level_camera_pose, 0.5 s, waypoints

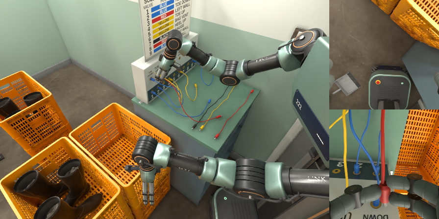R -24 609 815, -26 96 9, -48 -5 -88, 6, tips 0 -12 130, 12 11 131, -12 12 131. L -67 737 310, 0 100 0, 6 0 100, 126, tips 0 75 145, 12 -74 147, -12 -74 147. Base. Camera 823, -1 72 69, 100 2 0
R494652454474596509452495412006t500500500i500500500m500500500 L483684327500600500506500600126t500500500i500500500m500500500 B500500500

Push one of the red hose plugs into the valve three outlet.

R505673477477596517440500420000t500515490i500487492m500486493
